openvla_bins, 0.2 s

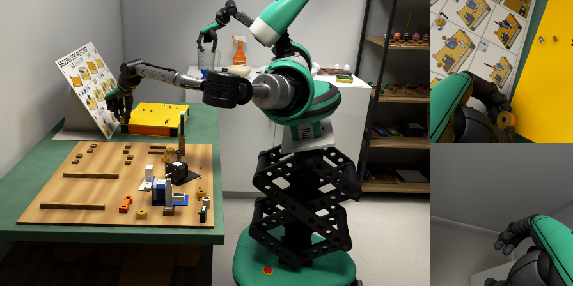R -35 -449 1946, -3 92 38, -92 -17 34, 40, tips 15 19 125, 23 74 126, 6 74 125, -10 40 66, -22 39 60. L -317 -85 1412, -3 93 37, 67 30 -68, 17, tips 16 -31 124, 24 -63 125, 6 -62 124, -10 -42 56, -22 -42 51. Base. Camera 1378, 3 -92 -38

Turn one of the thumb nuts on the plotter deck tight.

128 128 128 128 128 128 106 128 128 128 128 128 128 128 128 128 128 128 128 128 128 128 127 129 128 123 202 159 5 128 128 128 128 128 128 128 128 128 128 128 128 128 128 128 128 128 128
